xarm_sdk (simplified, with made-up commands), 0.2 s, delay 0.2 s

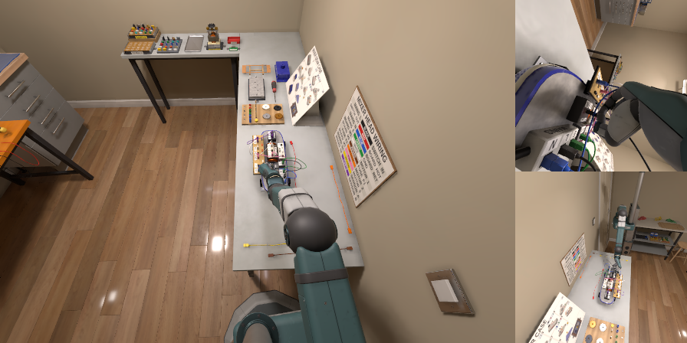R 100 757 120, 57 61 -54, -73 68 0, 0, tips 17 45 106, 19 55 108, 6 45 62. Base. Head 82 58. Camera -51 239 931, 7 52 -85, 99 -14 0
arm.set_servo_cartesian([100.5, 756.7, 120.0, 179.7, 57.1, -133.3])
arm.set_gripper_position(0)
arm.move_thumb(17.5, 44.7, 106.4)
arm.move_index(18.7, 55.3, 107.9)
arm.move_middle(6.4, 45.5, 62.3)
base.move(0.0, 0.0, 0.0)
head.move(82.0, 58.1)

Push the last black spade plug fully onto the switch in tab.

arm.set_servo_cartesian([102.3, 756.6, 104.7, 180.5, 56.9, -132.7])
arm.move_thumb(23.5, 71.0, 83.1)
arm.move_index(24.6, 30.4, 87.3)
arm.move_middle(6.5, 45.6, 61.9)
